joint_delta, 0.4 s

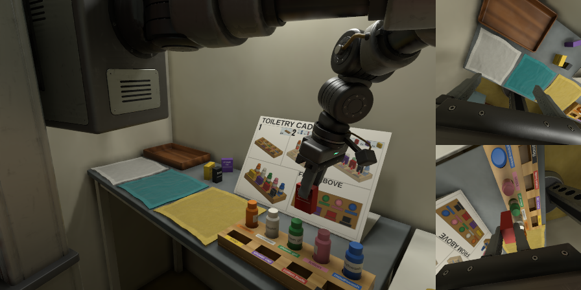R joints 87 97 -106 136 -64 -5 56, 265 -444 970, 10 24 -97, -93 36 0, 23. L joints 117 35 -116 107 -74 18 159, 513 273 1113, 0 0 -100, 0 -100 0, 110. Torso joints 827. Camera -291 -528 1219, 84 47 -27, 49 -87 -1

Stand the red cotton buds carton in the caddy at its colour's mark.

R511629462530485506349498 L500500500498500501498500
